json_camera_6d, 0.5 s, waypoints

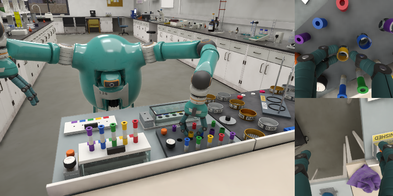R -457 12 668, 0 91 41, 99 -6 14, 126, tips 0 -75 146, 12 74 147, -12 74 147. L 185 145 833, -5 90 43, 90 23 -36, 21, tips 0 19 146, 12 -18 147, -12 -19 147. Camera 527, 1 -91 -41
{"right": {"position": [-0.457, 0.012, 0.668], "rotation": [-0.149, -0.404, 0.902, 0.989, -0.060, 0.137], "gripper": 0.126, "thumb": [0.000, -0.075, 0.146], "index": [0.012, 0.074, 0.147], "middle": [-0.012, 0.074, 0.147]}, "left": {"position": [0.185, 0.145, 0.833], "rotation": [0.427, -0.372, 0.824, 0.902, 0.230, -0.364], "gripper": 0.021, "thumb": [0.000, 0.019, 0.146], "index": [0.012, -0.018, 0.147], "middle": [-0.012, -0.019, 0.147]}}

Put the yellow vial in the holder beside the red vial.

{"right": {"position": [-0.457, 0.012, 0.668], "rotation": [-0.149, -0.405, 0.902, 0.989, -0.060, 0.137], "gripper": 0.126, "thumb": [0.000, -0.075, 0.146], "index": [0.012, 0.074, 0.147], "middle": [-0.012, 0.074, 0.147]}, "left": {"position": [0.185, 0.136, 0.829], "rotation": [0.427, -0.372, 0.824, 0.903, 0.230, -0.364], "gripper": 0.000, "thumb": [0.000, 0.013, 0.145], "index": [0.012, -0.012, 0.147], "middle": [-0.012, -0.011, 0.147]}}
